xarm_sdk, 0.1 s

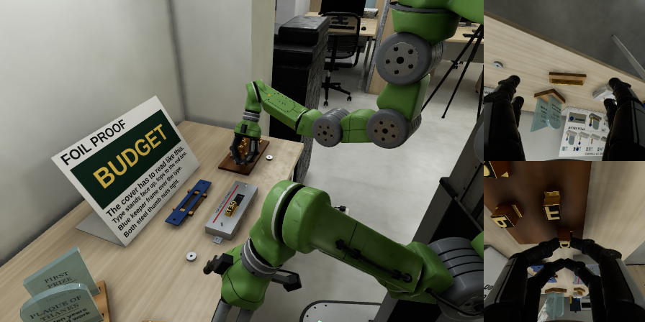R 471 -384 869, 20 45 -87, -92 40 0, 10, tips 18 -12 146, 18 14 146, -18 5 146, -18 -5 146. L 481 227 986, 47 4 -88, -7 100 0, 126, tips 18 74 147, 18 -74 147, -18 -74 147, -18 74 147. Base. Camera 415 487 1478, 5 -82 -57, -100 -6 -1
right.set_servo_cartesian([471.5, -383.7, 868.7, -179.8, 29.5, -113.3])
right.set_gripper_position(70)
right.move_thumb(18.2, -11.9, 146.1)
right.move_index(18.4, 14.5, 145.8)
right.move_middle(-18.4, 5.1, 145.9)
right.move_ring(-18.4, -5.2, 145.8)
left.set_servo_cartesian([480.7, 226.6, 986.0, 179.8, 28.1, -176.1])
left.set_gripper_position(850)
left.move_thumb(18.4, 74.0, 146.6)
left.move_index(18.4, -74.1, 146.6)
left.move_middle(-18.4, -74.0, 146.6)
left.move_ring(-18.4, 74.0, 146.6)
base.move(0.0, 0.0, 0.0)

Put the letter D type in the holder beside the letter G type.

right.set_servo_cartesian([471.6, -383.8, 869.0, -179.8, 29.5, -113.3])
right.set_gripper_position(0)
right.move_thumb(18.2, 15.7, 130.2)
right.move_index(18.4, -23.9, 122.1)
right.move_middle(-18.4, -30.2, 119.0)
right.move_ring(-18.4, 29.7, 118.9)
left.set_servo_cartesian([480.6, 226.8, 986.0, 179.9, 28.1, -176.1])
left.move_middle(-18.4, -74.1, 146.5)
left.move_ring(-18.4, 74.1, 146.5)
base.move(0.0, 0.1, 0.0)
